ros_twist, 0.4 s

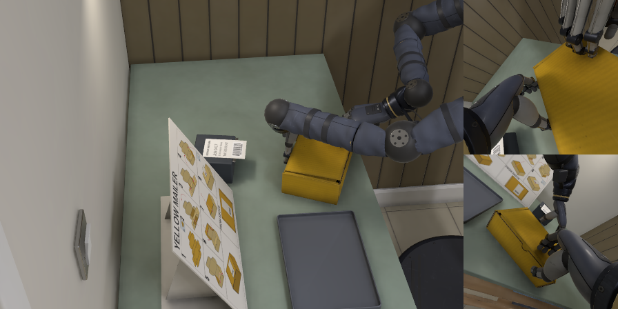R 456 69 888, 26 -3 -97, 94 23 25, 40, tips 15 20 125, 21 74 126, 4 74 125, -13 75 122, -28 77 109. L 621 84 858, 0 -1 -100, 7 100 -1, 83, tips 15 0 126, 21 -97 126, 4 -98 125, -12 -100 122, -27 -96 106. Base. Camera 480 1451 2017, 17 -74 -65, -98 -21 -1

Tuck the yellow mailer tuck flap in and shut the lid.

right_twist: {linear: {x: 0.000, y: 0.001, z: -0.024}, angular: {x: 0.00, y: 0.00, z: 0.00}}
right_gripper: {position: 0.040}
right_thumb: {thumb_x: 0.000, thumb_y: 0.000, thumb_z: 0.000}
right_index: {index_x: 0.000, index_y: 0.000, index_z: 0.000}
right_middle: {middle_x: 0.000, middle_y: 0.000, middle_z: 0.000}
right_ring: {ring_x: 0.000, ring_y: 0.000, ring_z: 0.000}
right_little: {little_x: 0.000, little_y: 0.000, little_z: 0.000}
left_twist: {linear: {x: 0.000, y: 0.000, z: 0.000}, angular: {x: 0.00, y: 0.00, z: 0.00}}
left_gripper: {position: 0.092}
left_thumb: {thumb_x: 0.000, thumb_y: 0.000, thumb_z: 0.000}
left_index: {index_x: 0.002, index_y: -0.003, index_z: 0.000}
left_middle: {middle_x: 0.000, middle_y: 0.000, middle_z: 0.000}
left_ring: {ring_x: 0.000, ring_y: 0.000, ring_z: 0.000}
left_little: {little_x: 0.000, little_y: 0.000, little_z: 0.000}
cmd_vel: {linear: {x: 0.000, y: 0.000}, angular: {z: 0.000}}
